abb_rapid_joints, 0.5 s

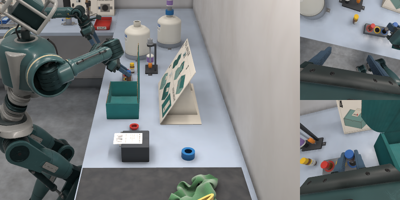R joints 100 -4 -112 87 -123 92 121, 535 16 84, 69 -34 -64, -44 -90 1, 26. L joints 115 69 -105 113 -84 71 14, 476 276 174, 36 -22 -91, -50 -87 1, 110. Torso joints 286. Base. Camera -345 -1696 978, 45 75 -48, 86 -51 0
T_ROB_R: MoveAbsJ [100.0,-3.6,-112.4,87.2,-123.2,91.9,120.6], vmax, fine, tool0;
T_ROB_R: g_MoveTo 26.2;
T_ROB_L: MoveAbsJ [115.3,68.9,-104.5,112.7,-83.6,70.6,14.2], vmax, fine, tool0;
T_ROB_L: g_MoveTo 110.0;
Set_torso [285.9];
Set_base [0.0,0.0,0.0];

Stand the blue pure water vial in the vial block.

T_ROB_R: MoveAbsJ [99.6,-3.8,-112.6,87.8,-123.4,92.3,121.6], vmax, fine, tool0;
T_ROB_R: g_MoveTo 17.0;
Set_base [0.0,0.3,0.0];
